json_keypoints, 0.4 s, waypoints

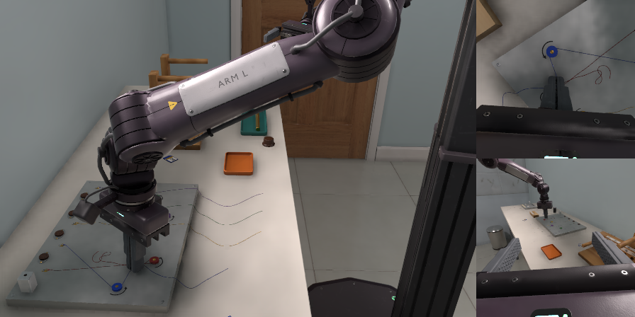R 327 -233 1039, 25 96 -7, 96 -25 10, 110. L 432 462 834, 7 4 -100, 93 -37 5, 1. Base. Camera 113 944 1327, 25 -84 -48, -96 -29 0
{"right": {"points": [296.8, -348.3, 1047.8, 264.6, -216.5, 1033.0, 390.0, -248.6, 1045.5]}, "left": {"points": [423.7, 456.2, 953.6, 441.6, 457.7, 834.5, 422.2, 465.4, 833.5]}, "base": [0.0, 0.0, 0.000]}

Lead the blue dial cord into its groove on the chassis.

{"right": {"points": [297.1, -348.6, 1047.6, 264.9, -216.8, 1032.8, 390.2, -248.8, 1045.5]}, "left": {"points": [440.3, 459.1, 953.6, 462.8, 464.4, 835.2, 438.3, 466.4, 833.2]}, "base": [-0.5, 0.5, 0.000]}
